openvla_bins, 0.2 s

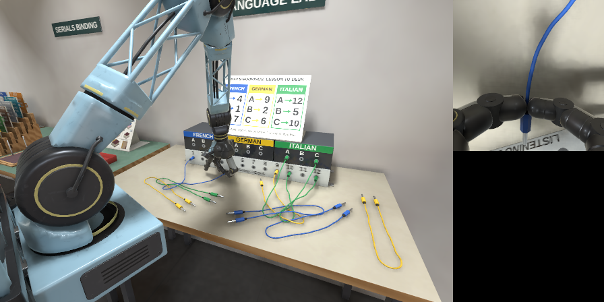R -4 105 1026, 10 89 45, -65 -29 71, 0, tips 0 -14 157, 30 110 169, 0 9 158, -30 107 171. Base. Camera 501, -2 -93 -36

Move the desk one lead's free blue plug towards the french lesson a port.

97 109 129 131 102 120 0 128 125 130 128 129 127 128 131 130 128 130 126 128 128 128
